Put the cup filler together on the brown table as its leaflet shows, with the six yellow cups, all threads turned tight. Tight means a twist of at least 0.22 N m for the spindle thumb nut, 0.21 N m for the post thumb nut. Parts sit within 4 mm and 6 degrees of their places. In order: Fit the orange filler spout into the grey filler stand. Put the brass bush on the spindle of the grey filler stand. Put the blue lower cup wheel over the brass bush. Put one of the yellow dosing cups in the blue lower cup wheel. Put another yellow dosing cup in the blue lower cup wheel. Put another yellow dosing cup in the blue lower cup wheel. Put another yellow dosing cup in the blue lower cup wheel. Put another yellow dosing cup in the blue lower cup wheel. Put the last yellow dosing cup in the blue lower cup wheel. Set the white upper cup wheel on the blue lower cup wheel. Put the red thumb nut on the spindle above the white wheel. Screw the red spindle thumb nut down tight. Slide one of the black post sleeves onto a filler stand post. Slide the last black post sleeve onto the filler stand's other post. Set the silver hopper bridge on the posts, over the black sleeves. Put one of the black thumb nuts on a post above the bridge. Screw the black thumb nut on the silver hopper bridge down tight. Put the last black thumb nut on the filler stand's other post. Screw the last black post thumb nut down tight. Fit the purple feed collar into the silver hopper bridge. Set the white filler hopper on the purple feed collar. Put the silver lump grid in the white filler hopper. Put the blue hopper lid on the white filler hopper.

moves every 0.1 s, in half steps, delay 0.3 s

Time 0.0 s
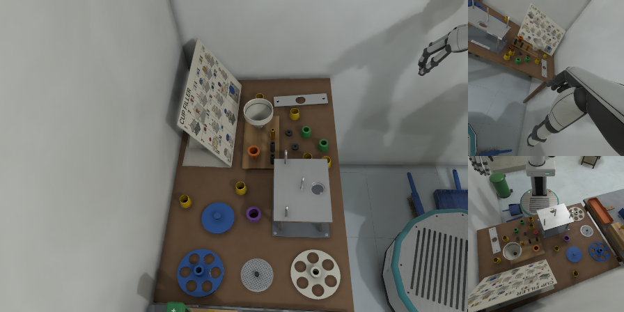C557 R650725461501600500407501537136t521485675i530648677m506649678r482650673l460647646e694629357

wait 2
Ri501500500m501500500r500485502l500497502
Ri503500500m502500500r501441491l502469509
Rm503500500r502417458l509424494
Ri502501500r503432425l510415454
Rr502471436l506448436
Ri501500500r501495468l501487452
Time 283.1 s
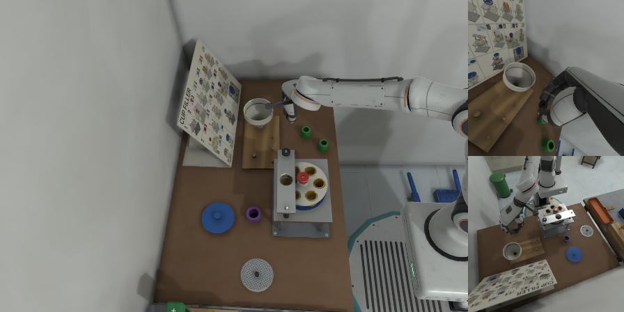C557 R523753455499600500493500600019t522547676i533588678m509587678r486561580l469559572e612655367

R492456403498490500500
R490468397498490498500
R490478395498490498500
R488486394498490498500
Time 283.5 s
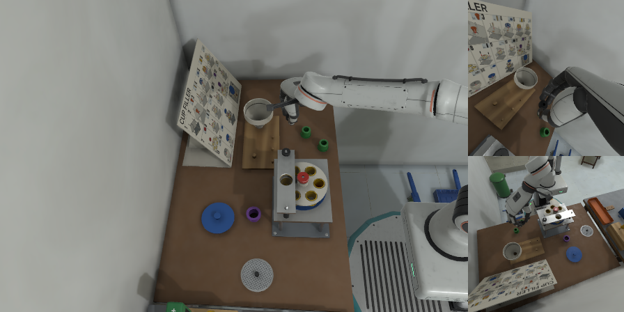C557 R521737439499600501486499599019t522547676i533588678m509587678r486561580l469559572e620652359

R489490390496490500500
R491494393496490500500
R491498393496490500500t502510497m499495498
R489502392498490498500
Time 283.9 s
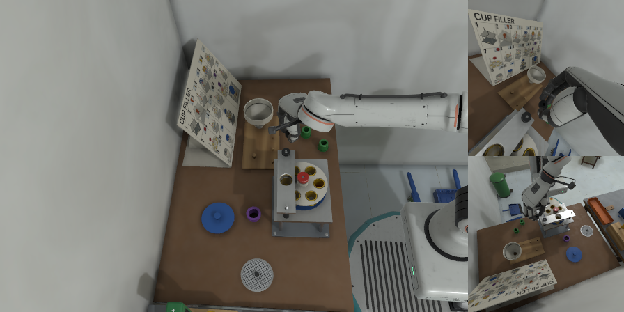C557 R519732420499600501480499598019t522547676i533588678m509587678r486561580l469559572e627650353

R489504390498490498500
R491506391496490500500
R490508395496490500500
R490508399496492500500
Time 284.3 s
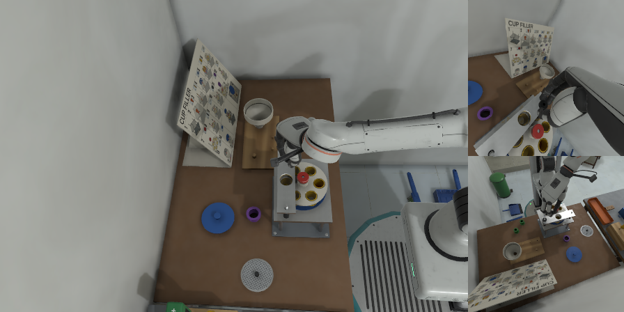C557 R516731396499600501473499596019t522547676i533588678m509587677r486561580l469559572e631649350

R493510413
R494510437
R498510464498498498500
R499504486
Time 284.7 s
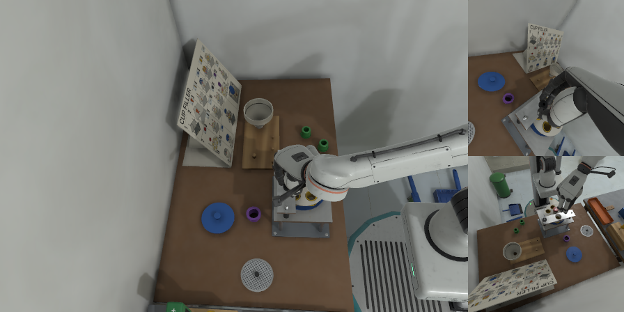C557 R513732373499600501467499594019t522547676i533588678m508587677r486561580l469559572e631649348

hold
hold
hold
hold
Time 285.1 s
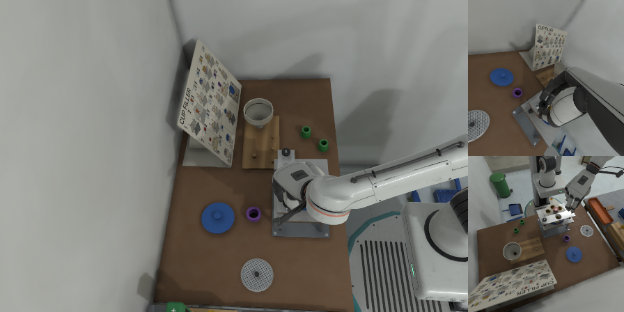C557 R512734361500600501465499594019t522547676i533588678m508587677r486561580l469559572e628650347

R500500500t500509498
R500504500498500502500
R498508500
R500508502t501510497i500493498m500494498
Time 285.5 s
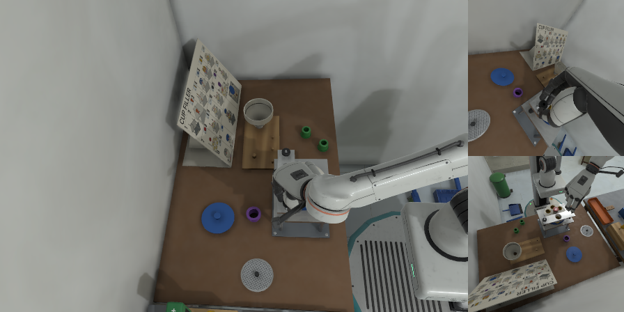C557 R512734361500600500465500594019t522547676i533588678m508587677r486561580l469559572e628650347

R500508504
R502506504
R504506504
R504504502
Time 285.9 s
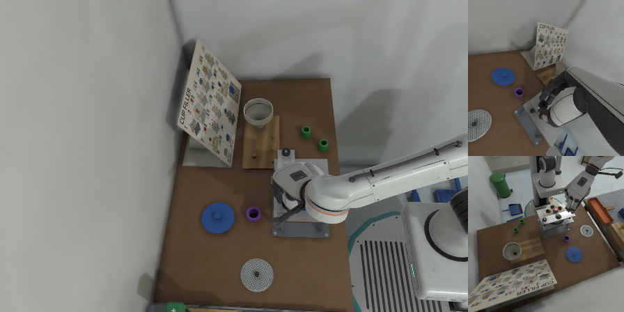C557 R511735361500600499465501594019t521547676i533588678m508587677r486561580l469559572e628650347

R502504500
R500506500
R500508500
R502508500
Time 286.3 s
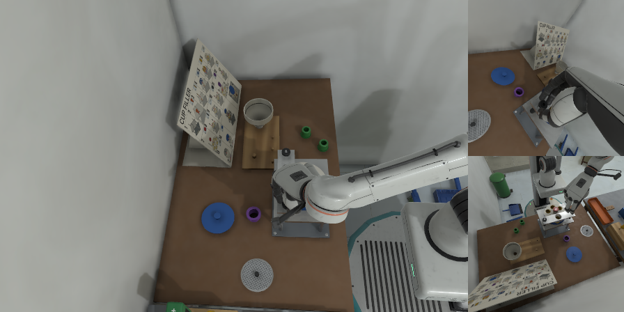C557 R512737362500600499465501594018t521547676i534587678m508586677r486561580l469559572e628650347

R502506500
R502504500
R502504500
R500504500
